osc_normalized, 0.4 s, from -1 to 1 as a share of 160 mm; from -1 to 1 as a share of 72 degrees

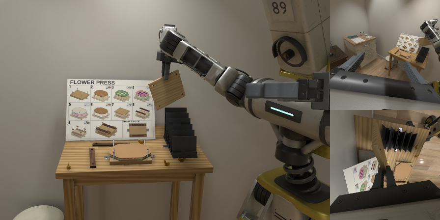R 71 -697 308, 7 6 -100, -3 100 5, 8. L 410 202 473, 32 -92 -20, -94 -29 -20, 110. Base. Camera 787 512 576, -49 -82 -29, -86 50 5

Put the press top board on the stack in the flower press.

[0.443, 0.167, -0.161, 0.049, 0.300, 0.329, 1.00, 0.000, 0.000, 0.000, 0.000, 0.000, 0.000, -1.00, 0.000, 0.000, 0.000]
